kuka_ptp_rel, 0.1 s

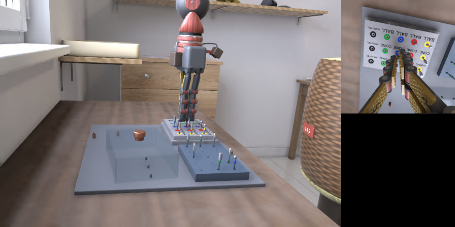R joints 2 20 39 97 0 23 -28, 525 -18 66, 0 0 -100, -44 90 0, 4. Torso joints 254. Camera 546 726 251, 2 -97 -24, -100 -4 6

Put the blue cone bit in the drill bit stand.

PTP_REL {A1 -0.01, A2 0.12, A3 0.06, A4 -0.06, A5 0.00, A6 -0.12, A7 0.01}
GRIP(0.0)
